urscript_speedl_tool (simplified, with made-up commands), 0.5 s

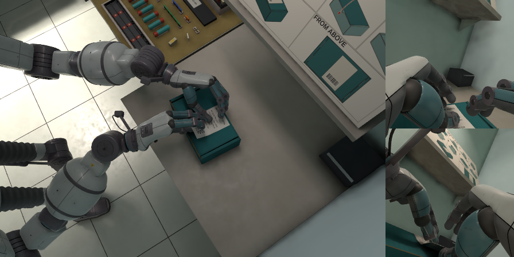R -49 824 304, 83 52 18, 52 -85 5, 37, tips 20 26 153, 30 82 154, 6 84 154. L 10 841 341, 41 55 -72, -91 32 -27, 19, tips 23 -39 153, 30 -78 155, 6 -78 154. Base. Camera 934, -6 94 33, 100 6 0

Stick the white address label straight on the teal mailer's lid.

right: speedl(in_tool([-0.011, -0.021, -0.035, 0.00, 0.00, 0.00]), a=5)
right: rq_move(187)
right: set_thumb([0.004, 0.012, 0.001])
right: set_index([0.000, 0.000, 0.000])
right: set_middle([0.000, 0.000, 0.000])
left: speedl(in_tool([0.000, 0.000, 0.000, 0.00, 0.00, 0.00]), a=5)
left: rq_move(203)
left: set_thumb([-0.003, 0.003, -0.001])
left: set_index([0.000, 0.000, 0.000])
left: set_middle([0.001, -0.001, 0.002])
set_base([0.000, 0.000, 0.000])
